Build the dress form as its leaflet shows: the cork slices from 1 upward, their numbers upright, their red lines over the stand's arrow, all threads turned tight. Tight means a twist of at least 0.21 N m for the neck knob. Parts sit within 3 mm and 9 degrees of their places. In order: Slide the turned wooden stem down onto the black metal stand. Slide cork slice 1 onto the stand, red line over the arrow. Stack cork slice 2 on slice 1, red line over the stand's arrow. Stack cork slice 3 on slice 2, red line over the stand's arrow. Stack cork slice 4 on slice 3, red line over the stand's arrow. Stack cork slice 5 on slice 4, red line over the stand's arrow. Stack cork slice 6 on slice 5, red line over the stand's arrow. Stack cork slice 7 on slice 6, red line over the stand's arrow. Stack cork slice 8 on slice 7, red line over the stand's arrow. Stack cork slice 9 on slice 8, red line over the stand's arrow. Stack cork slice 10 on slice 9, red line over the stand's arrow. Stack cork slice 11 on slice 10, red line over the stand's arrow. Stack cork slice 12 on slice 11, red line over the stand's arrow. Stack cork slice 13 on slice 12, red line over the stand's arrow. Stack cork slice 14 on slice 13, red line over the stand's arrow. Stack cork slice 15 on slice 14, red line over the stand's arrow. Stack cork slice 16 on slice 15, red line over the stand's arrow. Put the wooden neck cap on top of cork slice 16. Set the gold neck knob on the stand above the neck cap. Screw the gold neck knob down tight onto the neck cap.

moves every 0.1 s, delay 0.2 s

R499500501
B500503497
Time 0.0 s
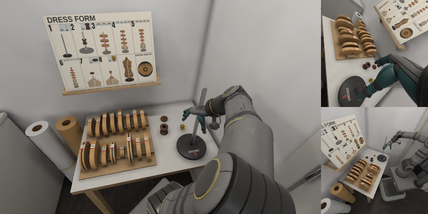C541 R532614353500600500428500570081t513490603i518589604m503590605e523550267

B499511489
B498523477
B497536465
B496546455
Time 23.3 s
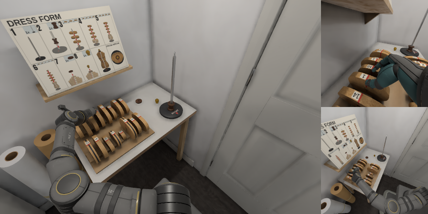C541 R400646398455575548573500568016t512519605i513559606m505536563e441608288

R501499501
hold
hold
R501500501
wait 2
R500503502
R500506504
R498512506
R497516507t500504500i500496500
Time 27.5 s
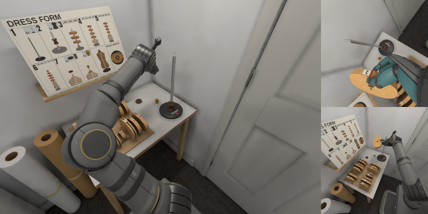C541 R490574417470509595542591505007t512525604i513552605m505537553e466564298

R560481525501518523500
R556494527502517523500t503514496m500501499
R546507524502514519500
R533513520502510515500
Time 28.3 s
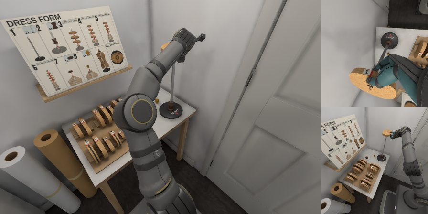C541 R522569431501500600500600500007t513525604i513552605m505538552e483564318

R500500500
hold
hold
hold
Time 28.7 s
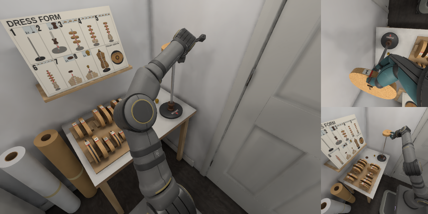C541 R522570431501500600500600500007t513525604i513552605m505538552e483564318

hold
R499499500e498502501
Re498502501
R498500500
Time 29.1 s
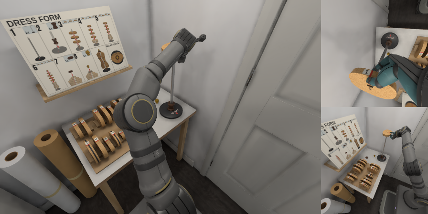C541 R522569431501500600500600500007t513525604i513552605m505538552e483564318

hold
hold
hold
R500504499499500502500
R500509498499500503500
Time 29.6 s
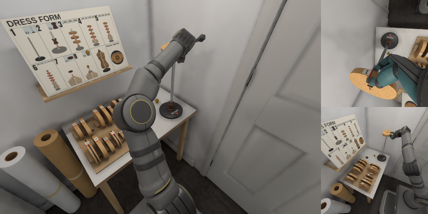C541 R521570431501500600500600500007t513525604i513552605m505538552e482564318

R500515499
R499519499
R499519500
R499517500t502510497i502490497
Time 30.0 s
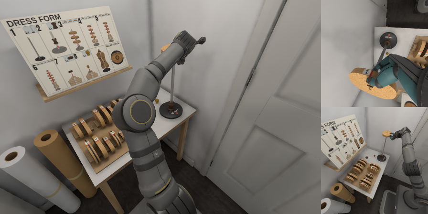C541 R521573431500501600497600499007t513525604i513552605m505538552e482564317

R500513500t501504499i501497499
R501511500t500499500i500501500
R502508500500494500500t500499500
R503508499500490500500t500498500i500501500
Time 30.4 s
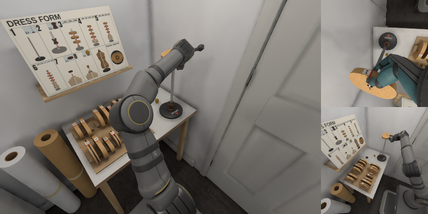C541 R521579431500501600497600499008t513525604i513553606m505538552e481564317

R503510499500490500500t500498500i500502500e509498503
R501517499t500494500i500506500m500500501
R500532500i500506500m500499505
R499547500500499500500m500500506
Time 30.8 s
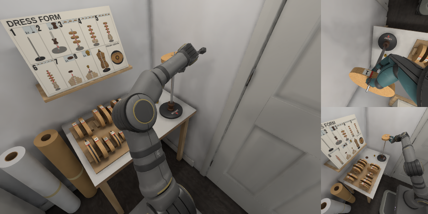C541 R522584430490501600498600499014t513521604i513557606m505538552e483563317

R500558500500499500500m500500505e497506506
R500563500499498500500m500500505e497510510
R500566500m500499504e498513514
R501566500500499500500e499516516
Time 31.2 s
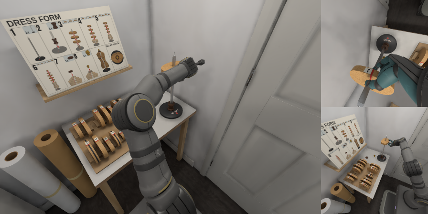C541 R522600430489500599498600499019t512517604i513562606m505537558e482565319

R500566500500499500500e499519519
R501566499500499500500m500500501e499523521
R500567500e499527522
R500566499500499500500e500531522
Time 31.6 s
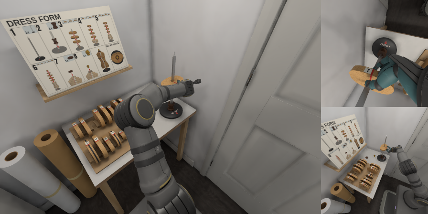C541 R522627430487501599497600499019t512517604i513562606m505536562e482572326

R500561500500498500500e500532521
R500554499e501531518
R500539500
R500525500
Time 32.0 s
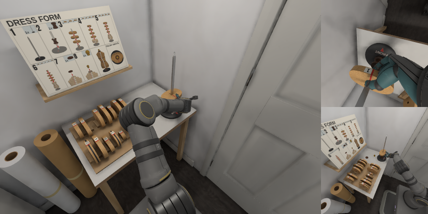C541 R522648430485500599497600499019t512517604i513562606m505536562e482584333

R500510500
hold
hold
hold
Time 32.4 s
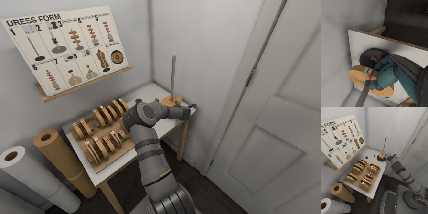C541 R522656430485501599497600499019t512517604i513562606m505536562e482587335

R500500499
R501500498
R502500497
R504499496
R505499494
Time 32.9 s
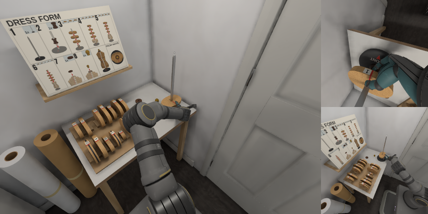C541 R522656430485501599497600499019t512517604i513562606m505536562e482587335

R506499492t500502500i500497500
R506497489499498498500t500504500i500495499
R505494486499496495500t500502500i500498500
R497492485498491489500
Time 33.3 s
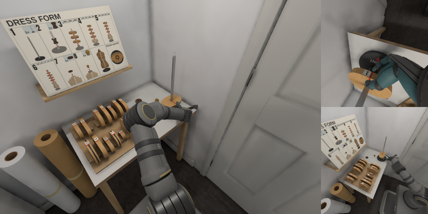C541 R524656427485501599497600499018t513518604i513560606m505536562e482586335

R488492486498487484500e483495490
R479492487497484480500
R474492488496482478500
R471492487496481477500
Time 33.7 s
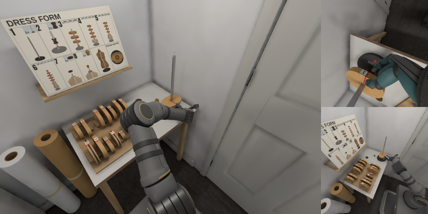C541 R521654421472507596516599497016t513520604i513559606m505536562e478584332

R469492486496481477500
R467491484497481477500e472496476
R465490484497481477500
R462489482497481476500
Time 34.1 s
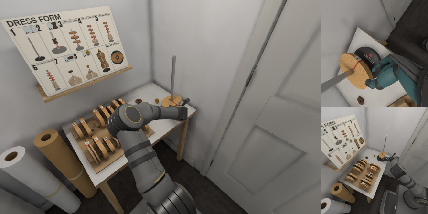C541 R511652417456521587541591499016t513520604i513559606m505536562e469581324

R461489482496481477500
R460489481496482477500e474496464
R460489481496482477500e475499463
R458489480496481477500e476502461
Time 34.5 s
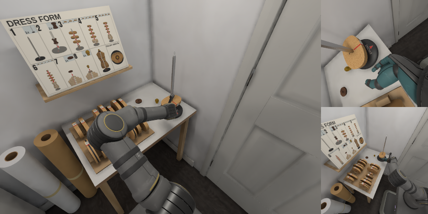C541 R497648409445539574565576509016t513520604i513559606m505536562e459579312

R459489480496481477500
R459489481497481477500
R459489482497481477500
R460489482496481477500
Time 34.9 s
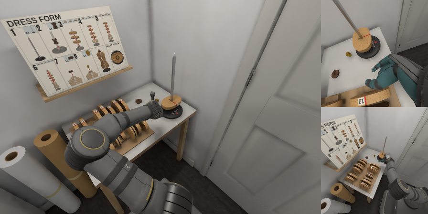C541 R482645401444559558581554523016t513520604i513559606m505536562e451580298

R462490483496481477500e485518468
R464490485496481477500
R467492486496482477500
R469492487496482477500
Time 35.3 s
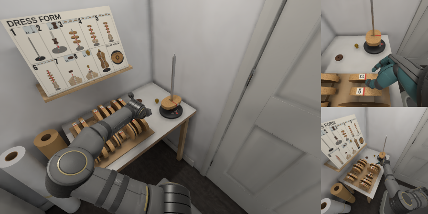C541 R468642394452576543586531542016t513520604i513559606m505536562e446586286

R472493488496482477500
R475497490497483480500
R480503493497486483500
R487510496498491489500
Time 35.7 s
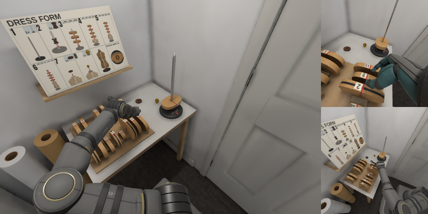C541 R458639389468590530580508560016t513520604i513559606m505536562e444591279

R493514499
R498512501
hold
hold
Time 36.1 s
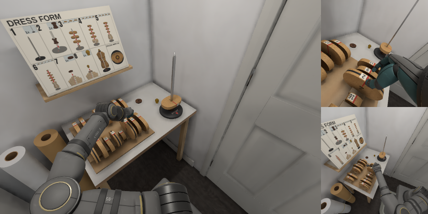C541 R453643387477594525573500568016t513520604i513559606m505536562e443594277

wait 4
R501500501
hold
hold
hold
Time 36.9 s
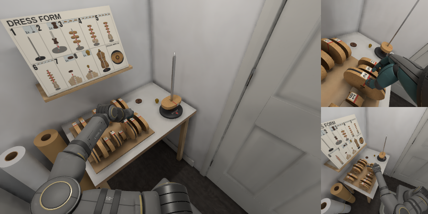C541 R454644387477594525574500568016t513520604i513559606m505536562e443594278

R501502501500499500500
R501506502
R501512503
R500515503t500502500i500496500
R500514502t500504500i500494500e498507503
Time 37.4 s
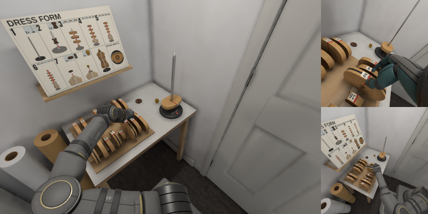C541 R454646388477594525573500568016t513520604i513559606m505536562e443594278

R500510501t500504500i500494499e498507501
R500506501t500504500i500493500
Rt500504500i500494500
Rt500502499i500497499
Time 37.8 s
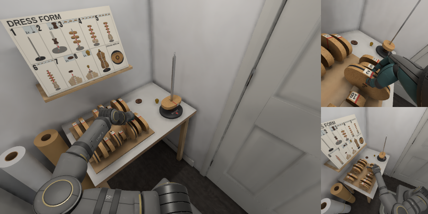C541 R453650388477594525573500568009t513523604i513553606m505536562e442597279

Rt500508498i501493497m500500498
Rt501513496i502489495m500500497
R501498500t501514496i502488496
R501490500500500501500t501514496i502488496m500500497
R501479501500501502500
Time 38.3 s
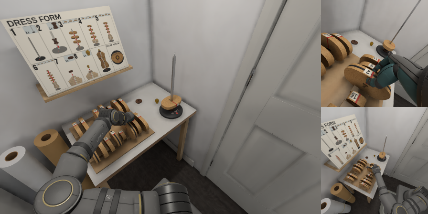C541 R453650388477594525573500568008t513524604i513551605m505537560e442597279

R503462503501506508500i502487496m500500497
R505448504501511515500
R508439505501515520500e510472505
R509438506501516523500t502513496m500500497e511473507
